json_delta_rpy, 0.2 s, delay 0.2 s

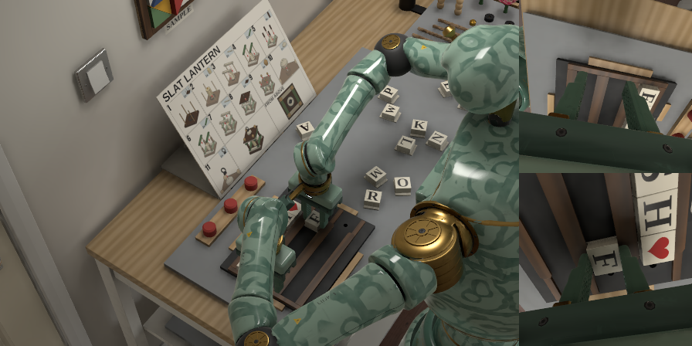R 400 62 49, 0 -2 -100, 100 0 0, 33. L 368 290 122, 0 -1 -100, 100 -1 0, 44. Base. Camera -166 949 1457, 41 -50 -76, -81 -58 -5

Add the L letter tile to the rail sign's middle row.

{"right": {"grip": 0.40}}
